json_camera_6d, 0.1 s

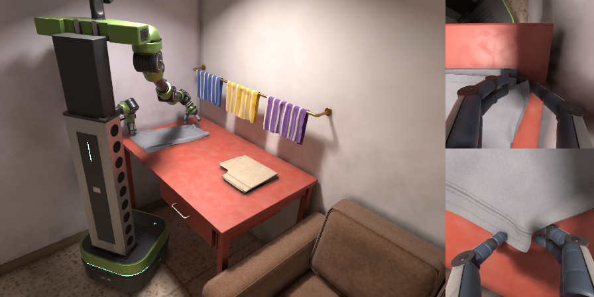R -225 -172 2284, 3 92 39, -97 -7 24, 46, tips 0 -32 145, 12 31 146, -12 31 146. L -637 -111 2137, -4 88 47, -55 -41 72, 35, tips 0 27 146, 12 -25 147, -12 -25 147. Base. Camera 1747, 4 -88 -47
{"right": {"position": [-0.225, -0.172, 2.284], "rotation": [-0.247, 0.385, -0.889, -0.968, -0.065, 0.241], "gripper": 0.046, "thumb": [0.000, -0.032, 0.145], "index": [0.012, 0.031, 0.146], "middle": [-0.012, 0.031, 0.146]}, "left": {"position": [-0.637, -0.111, 2.137], "rotation": [-0.832, 0.233, -0.504, -0.554, -0.409, 0.725], "gripper": 0.035, "thumb": [0.000, 0.027, 0.146], "index": [0.012, -0.025, 0.147], "middle": [-0.012, -0.025, 0.147]}, "base": [0.000, 0.000, 0.000]}

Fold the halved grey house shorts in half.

{"right": {"position": [-0.228, -0.174, 2.285], "rotation": [-0.247, 0.385, -0.889, -0.968, -0.066, 0.240], "gripper": 0.047, "thumb": [0.000, -0.032, 0.145], "index": [0.012, 0.031, 0.146], "middle": [-0.012, 0.031, 0.146]}, "left": {"position": [-0.640, -0.114, 2.139], "rotation": [-0.832, 0.233, -0.503, -0.554, -0.410, 0.725], "gripper": 0.035, "thumb": [0.000, 0.027, 0.146], "index": [0.012, -0.025, 0.147], "middle": [-0.012, -0.025, 0.146]}, "base": [0.000, 0.000, 0.000]}
